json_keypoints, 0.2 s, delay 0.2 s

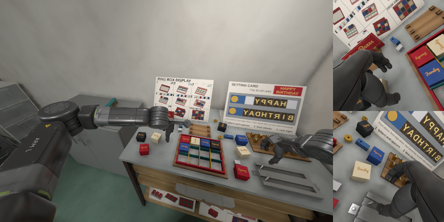R 509 -329 93, 0 0 -100, 100 -4 0, 56, tips 15 12 124, 24 82 126, 6 83 125, -10 40 67, -21 39 60. L 511 120 100, 0 0 -100, -100 -4 0, 56, tips 15 -11 124, 24 -82 125, 7 -83 126, -10 -40 66, -21 -39 60. Base. Head 15 31. Camera 117 22 542, 79 22 -58, 26 -97 -2
{"right": {"points": [508.9, -329.5, 213.3, 471.3, -327.9, 93.2, 547.2, -331.1, 93.4], "thumb": [15.1, 11.5, 124.4], "index": [23.7, 82.3, 125.7], "middle": [6.3, 82.6, 125.1], "ring": [-9.8, 40.2, 66.5], "little": [-21.4, 39.2, 59.9]}, "left": {"points": [510.6, 120.5, 220.0, 472.4, 118.8, 100.0, 548.7, 121.7, 100.0], "thumb": [14.8, -11.2, 124.5], "index": [24.1, -82.4, 125.3], "middle": [6.7, -82.6, 125.5], "ring": [-10.0, -40.0, 65.9], "little": [-21.4, -39.4, 59.6]}, "base": [0.0, 0.0, 0.000], "head": [0.259, 0.544]}

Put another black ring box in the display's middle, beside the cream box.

{"right": {"points": [509.0, -330.0, 213.2, 471.3, -328.4, 93.1, 547.4, -331.6, 93.3], "thumb": [15.3, 11.2, 124.4], "index": [23.6, 82.5, 125.7], "middle": [6.3, 82.3, 124.4], "ring": [-9.8, 40.2, 66.6], "little": [-21.2, 39.2, 60.0]}, "left": {"points": [518.9, 221.0, 219.1, 480.6, 217.5, 99.2, 557.0, 223.8, 99.1], "thumb": [14.9, -10.8, 124.5], "index": [24.1, -82.6, 125.3], "middle": [6.7, -82.8, 125.5], "ring": [-10.0, -39.8, 66.3], "little": [-21.3, -39.4, 59.8]}, "base": [0.1, -0.1, 0.000]}
